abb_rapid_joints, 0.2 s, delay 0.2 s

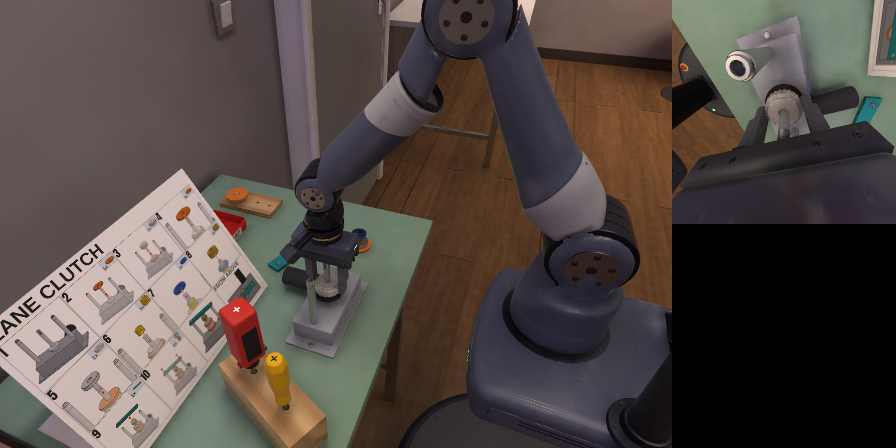R joints -5 39 101 0 40 -86, 453 39 887, -1 0 -100, 100 2 -1, 49. Torso joints 533. Base. Camera 181 584 1533, 32 -70 -64, -92 -40 -3
MoveAbsJ [-5.5,39.1,101.5,0.3,40.0,-86.0], vmax, fine, tool0;
g_MoveTo 49.0;
Set_torso [532.5];
Set_base [0.0,0.0,0.0];

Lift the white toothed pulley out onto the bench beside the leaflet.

MoveAbsJ [-5.4,36.7,101.5,0.3,42.4,-86.0], vmax, fine, tool0;
g_MoveTo 38.9;
Set_base [0.0,0.2,0.0];
